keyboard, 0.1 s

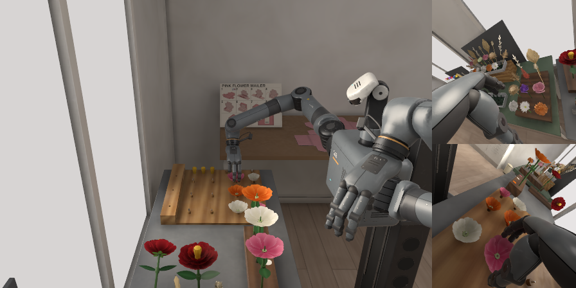R 91 854 1497, 0 100 0, -1 0 -100, 75, tips 16 2 124, 28 92 125, 6 94 125, -13 40 64. L 274 438 599, -1 100 0, 80 1 60, 96, tips 17 13 122, 29 -106 123, 6 -107 125, -18 -107 121. Base. Camera 910, 0 42 91, 100 1 0

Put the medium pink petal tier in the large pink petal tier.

R> x15
